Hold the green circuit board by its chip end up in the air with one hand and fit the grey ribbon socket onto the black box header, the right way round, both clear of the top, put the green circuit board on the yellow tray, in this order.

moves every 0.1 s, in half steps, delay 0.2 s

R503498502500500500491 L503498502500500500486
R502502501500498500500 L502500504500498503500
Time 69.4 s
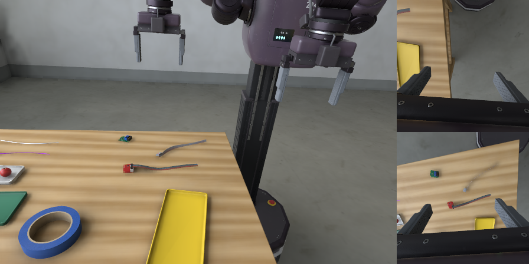C529 R474546433500600500600500500110e471458506 L562548378500600500600500500110e617455435

R502508501499494502482 L498502506502496504472
R500518500499490502500 L491504511504494508500
R498528496497484500490 L485506516503492512478
R498540493497478500500 L481510521505488519500
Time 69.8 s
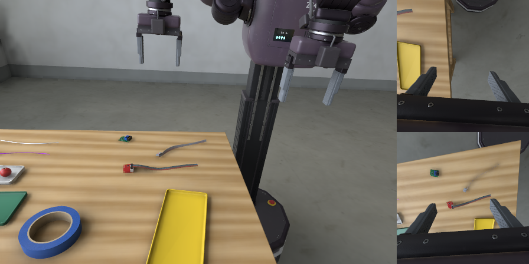C529 R474547432500600500600500503092e470458506 L561548378498600501600502502083e617455435

R496550492497472500491 L477514525507484523486
R496554489494468501500 L473516527508484525500
R496556489494468501489 L470514527509482527486
R495560491496466502500 L470512527509482527500
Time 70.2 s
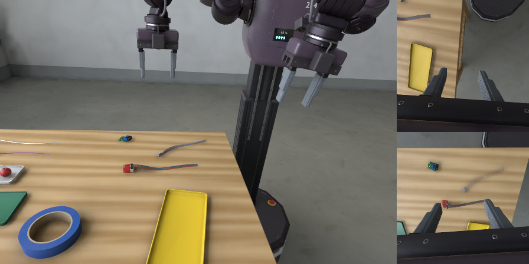C529 R473557430500600498598500522074e467460503 L556551383483598505598517513054e626457430

R496560489495466503489 L470512527509482527489
R497560488496468502500 L470514527509482527500
R500562487496468502488 L470514527509482527500
R503566487498466503500e477532456 L472512526509480527500
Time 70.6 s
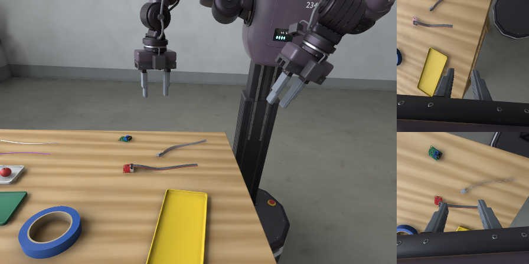C529 R472571427500600495589502546052e462465497 L549554388462592507589535528030e638463424

R504570485498466506492 L472512526510480526500
R505572481499468507500 L472512526510482526500
R506572479501468506500 L472512526510480526500
R508570483501470506500 L476510524511480524500
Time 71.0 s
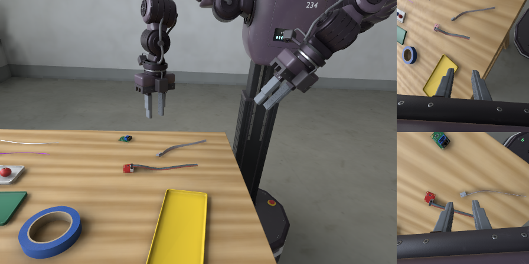C529 R472585424499600493575505565032e457472488 L542557393445583507577548542030e647472420

R506564487499476504500 L477508522512480523500
R505556491499482504500 L478508521511482522500
R504546495499486504500 L482506519509486517500
R504532498500492503500 L489504514506490512500
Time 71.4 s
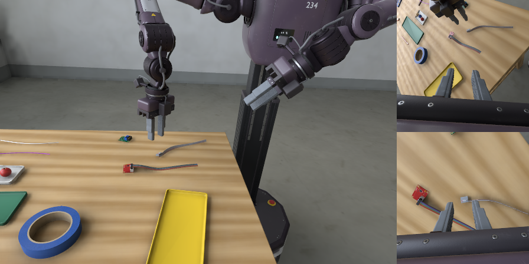C529 R473603419497600494557507582032e451489481 L535560398428570503558557559030e653482417

R502518501 L494502508504492508500
R500508503 L498502506
hold
hold
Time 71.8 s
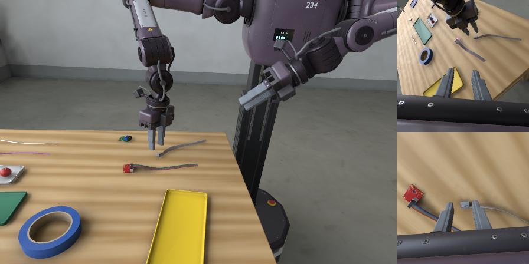C529 R473609418496600494553507584032e450502481 L533561400423564501549558565030e656489416

L502498504
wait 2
R503496505 L503498505
hold
R502496504
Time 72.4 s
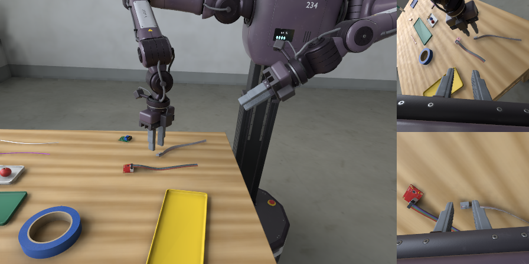C529 R473610418496600494553507584032e449502481 L532561401423563501548558565030e656489416

L503498502
hold
R502498504500500500496 L503498502500498503500
R502500504 L499500504502496504500
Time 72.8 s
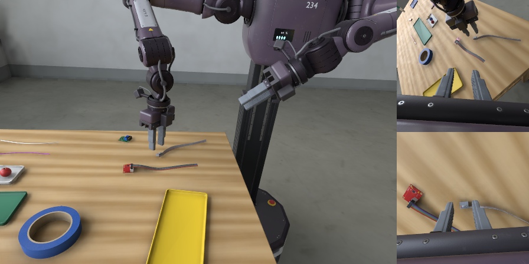C529 R473609418496600494553507584032e450501481 L533561401423563501548558565030e656489416

R500504503501498498500 L494502508504494508500
R500510503501498498497 L486504514507488513500
R500514503502500497497 L481508518509482517500
R500516503 L478510518511480522500
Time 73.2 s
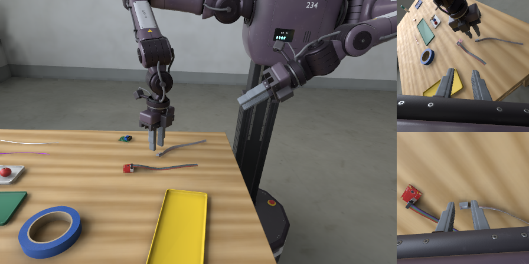C529 R473610418496600494553507585028e449503481 L532562402421561499545559567030e657491415

R500516503501500498500 L478508518511480524500
R500514503 L479508519511480522500
R500512503 L481508518511482519500
R502508504 L486504514507486516500
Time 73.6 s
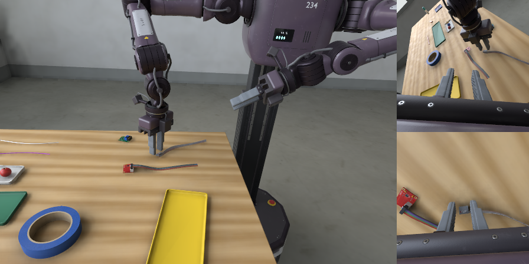C529 R473614418499600496553504585025e449509482 L526564406412547491522558579030e658502414

R502504504 L493504509504492511500
L498502506502496504500
hold
hold
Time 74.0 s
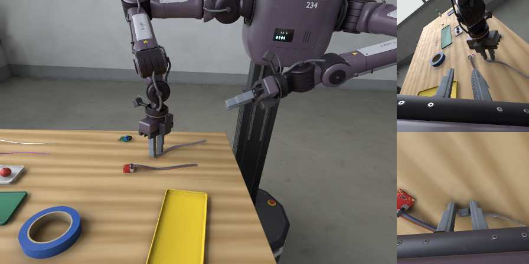C529 R473616418498600496553504585025e450513482 L523566408409539485510555583030e657511414

R500498503500500500497
hold
hold
R502498504500500500497
R502498504500500500497
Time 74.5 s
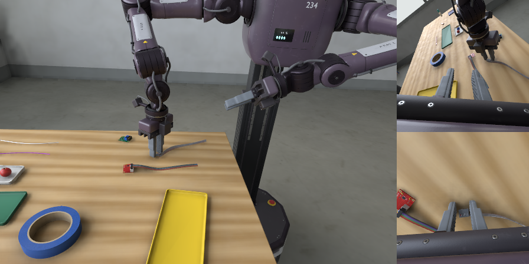C529 R473616418499600496553504585023e450513482 L523566408409539485509555583030e657511414

R502498504500500500497
R500498503500500500497
R500498503500500500497
hold
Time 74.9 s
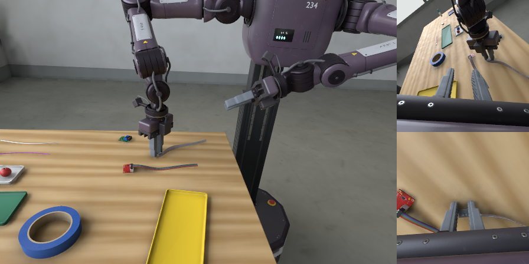C529 R473617418499600496553504585017e450513482 L523566408409539485509555583030e657511414

R503498502499500502497
hold
R502498504500500500497
hold
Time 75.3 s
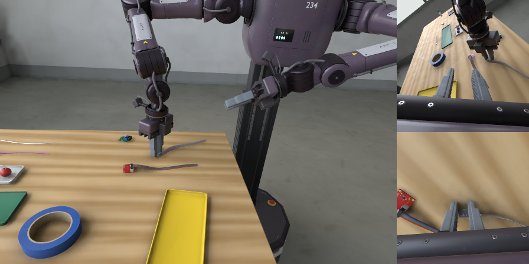C529 R473617418498600496553504585017e450513482 L523566408409539485509555583030e657511414

hold
R500490503500500500492 L500498503500500503500
R500484503500500500492 L498498503500500503504
R504476501498498499492 L495500503
R507468498497496498500 L488498506500498503507
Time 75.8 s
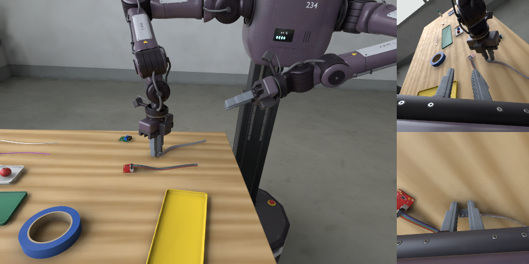C529 R473616418499600496553504585017e450512482 L523566408409538485509555583030e657511414

R511464493492492494500e503420484 L484498507
R517462491488488490500 L479498507502498501508
R526460490484484488500 L475496506
R528462487481482485500 L474496507
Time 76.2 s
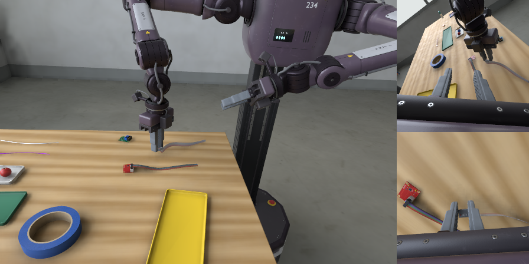C529 R474610417501600493550505586016e450501480 L520566409408537484508555583037e655513414

R530466485481480482500 L475496506
R531468484479480481500 L475498506
R531468484478480483500 L479500504
R531466484478478483500 L483502502
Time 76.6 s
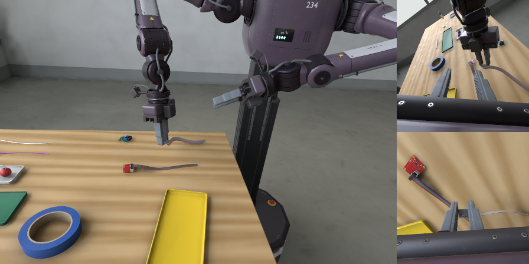C529 R480602414514597482539512591016e453484480 L514565409408537484507554584040e649514412

R532466485478478483500 L486502502
R532466485478478483500 L488502498
R532466485478480483500 L487504500
R532466485478480483500 L487504500
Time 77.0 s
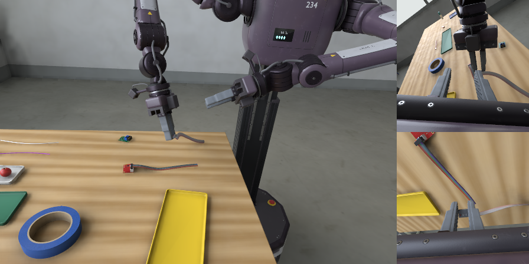C529 R487595410531590470526523594016e455478484 L509566410408537484507554584040e644515412

R532466485480478484500 L488504498
R531466487481478482500 L488504498
R531466487481480482500 L490504500
R530468488480482484500 L489502501
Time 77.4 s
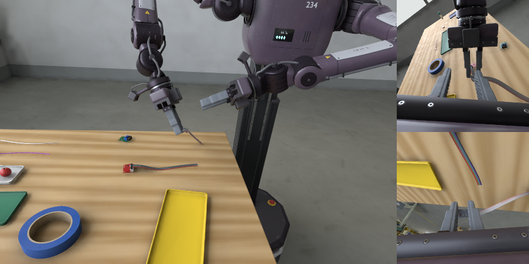C529 R493588406548579462514536592016e455477486 L506567409408537484507554584040e641516412

R527472491483484486500 L492502501
R521478493486486489500 L494502501
R514484496491490493500 L497502500
R510490498494494495500 L499500502
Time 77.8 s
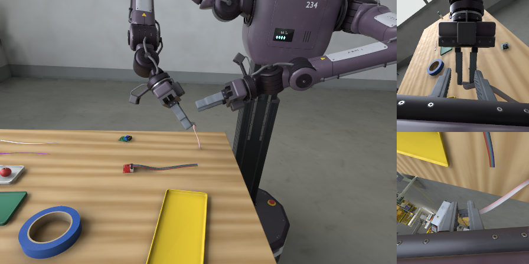C529 R500581403562567460506547588016e454479487 L503568408408537484507554584040e638517412

R507494501
hold
hold
L500502500499502502500
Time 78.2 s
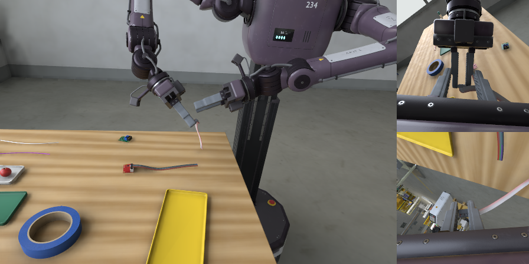C529 R502579402567562460504552586016e454480487 L502569408408537484507554584040e638518412

L497508498499504504500
L495514493501506506500
L498516490502508504500
L503516493502506504500
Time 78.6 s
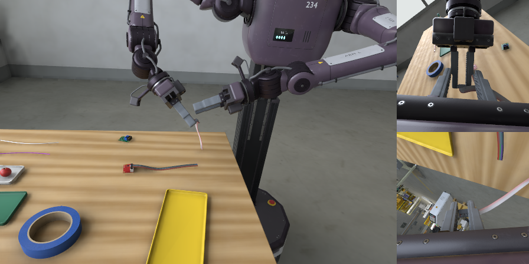C529 R502579402567562460504552586016e454480487 L501570408407535486508554584040e637519412

L508512493
L509508495
L507506498
L506502499
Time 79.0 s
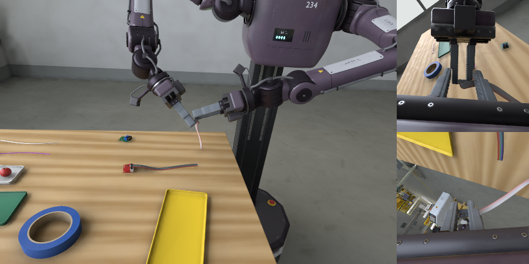C529 R501579402567562460504551586016e454480487 L501574405406533489509554584040e637521413

hold
hold
L502498501500500500460
hold
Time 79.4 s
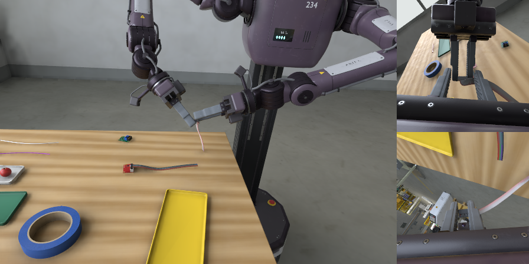C529 R501579402567562460504552586016e454480487 L502574405406533489509554584040e638522413

hold
hold
hold
L503498502
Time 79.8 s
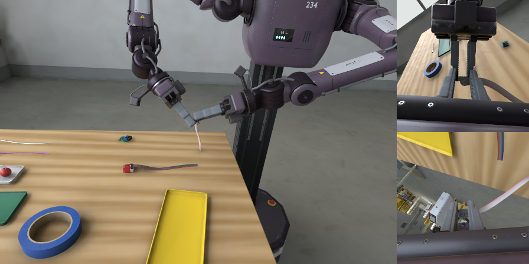C529 R501579402567562460504552586016e454480487 L502574405406533489509554584017e638522413

hold
hold
hold
hold
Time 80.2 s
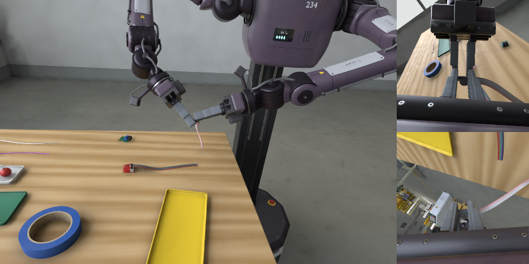C529 R502579402567562460504552586016e454480487 L502574405406533489509554584016e638522413

hold
L503498500
hold
hold
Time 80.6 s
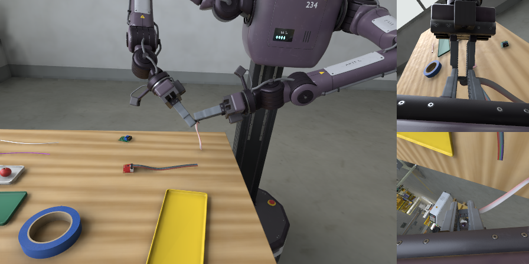C529 R502579402567562460504552586016e454480487 L502574405406533489509554584016e638522413

R502498504500500500516
hold
hold
hold
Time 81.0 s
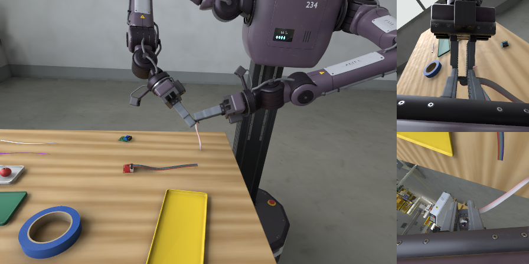C529 R502579402567562460504552586016e454480487 L502574405406533489509553584016e638522413

hold
L502498504
R502496501500500500510
R496494505
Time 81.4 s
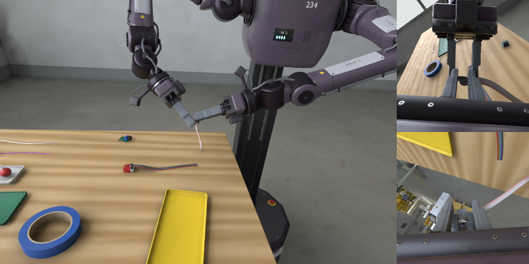C529 R501579402567562460504551586032e454480487 L502574404406533489509554584016e638522413

R487492507
R472494516503502502500
R456500526508504506500
R438512535512506510500
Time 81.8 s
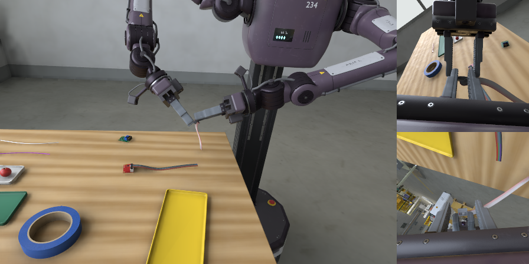C529 R499578403567562460504551586042e454479488 L502574404406533489509554584016e638522413

R425524545518508512500
R419536553523512516500 L505496497496498499500
R415544555526514518500 L512492489491494498500
R414546557528514520500 L519488479485490496500
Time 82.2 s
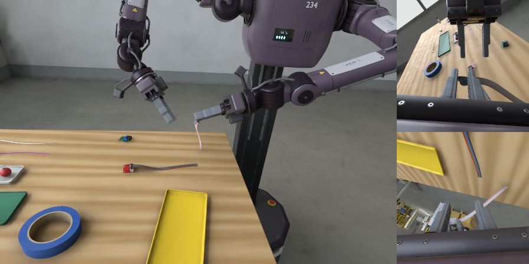C529 R486581410561570463505543590042e457473489 L502574405406533489509554584016e638522413

R415546558528514520500 L527486470479488494500
R414544559528514520500e501500470 L533482462476484491500
R414544559528512520500 L535480456473480492500
R417546556527512521500 L536478455469480491500
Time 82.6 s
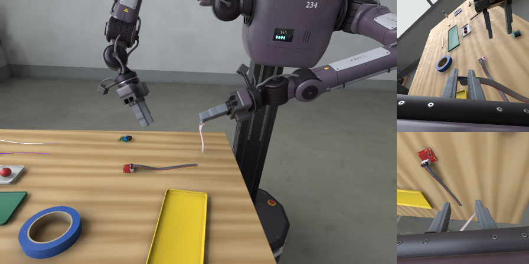C529 R464593424544586475511522597042e458471486 L507572399409535477505564577016e640518412

R422546553523512519500 L536478455469480491500e502468497
R438544542520510513500 L536478455471480492500e500474497
R454540532514508511500 L537476458471480492500
R475530521509504507500 L538476456469480491500
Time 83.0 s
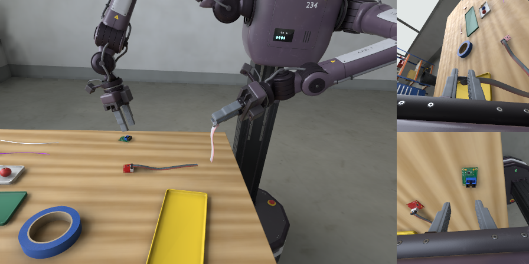C529 R448602434532594488518507598042e457473480 L513568389416534458500578563016e643512412

R490518512505502504500 L539476457470482489500
R498510506 L536478462473482492500
L531482468478484495500
L520486478485490496500
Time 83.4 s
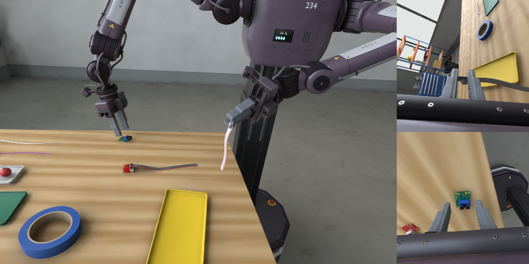C529 R440610439526596495521500598042e455479478 L522562378427527437499591541016e643507411

L513490487490494497500
L507494495494496498500
hold
L503498502
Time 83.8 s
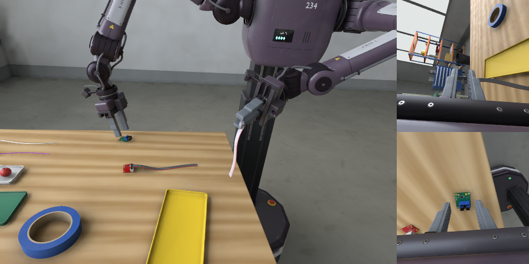C529 R440610439526596495521500598042e455479478 L526560373432522430499595531016e642505411

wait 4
R504498501
hold
hold
hold
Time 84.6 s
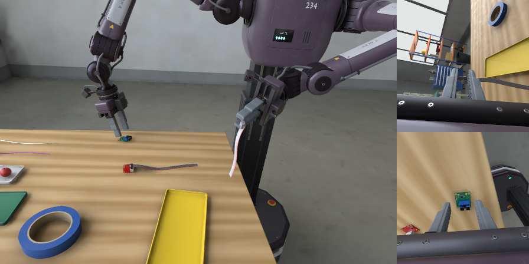C529 R441610439526596494521500598042e455479478 L526560373433522429499595531016e642504411

R500502503499500502497
R500510503
R503516502
R503518502502502501500
R500518503
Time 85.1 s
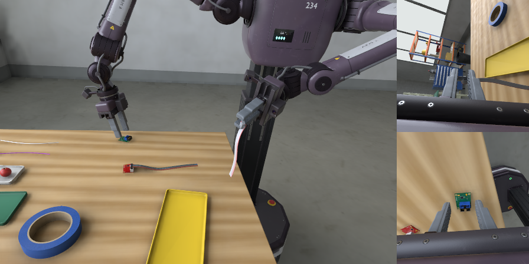C529 R441611439526596494521500598042e454480478 L526560373433522429499595531016e642504411

R500514503
R502508504
R503504502
hold
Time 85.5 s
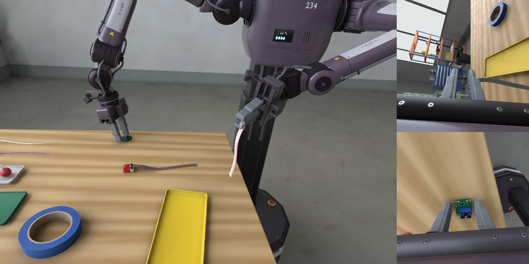C529 R441616439525597495522500597039e453484478 L526560373433522429499595531016e642504411

hold
hold
R503500502500498500461
hold
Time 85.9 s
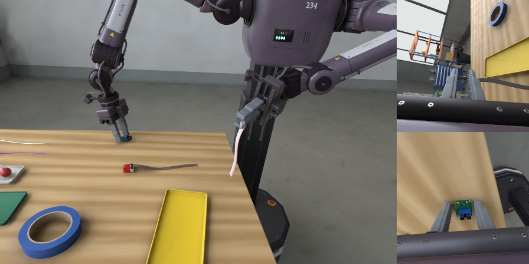C529 R441616439525597494522500597039e453484478 L526560373433522429499595531016e642504411

R503500502500500500500
hold
hold
hold
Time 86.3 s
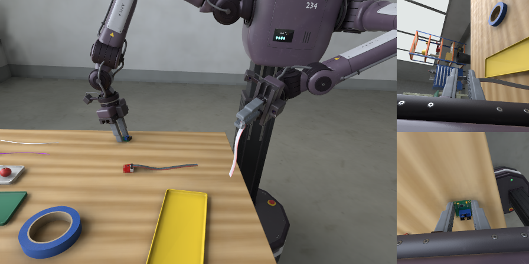C529 R441616439525597494522500598029e453484478 L526560373433522429499595531016e642504411

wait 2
R503492502 L500498503
R504482501
R509468492496500502500 L500498503
R518460481490498502500 L500498503
R530454463482496501500 L499498502
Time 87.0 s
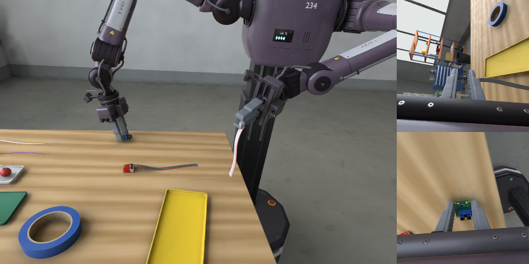C529 R441614438525597494522500598029e453483478 L526560373433522429499595531016e642504411

R542452447476496501500 L499498502
R551452433470494502500 L498500503
R560454422465494502500e506482515 L496500502
R562456419463494504500
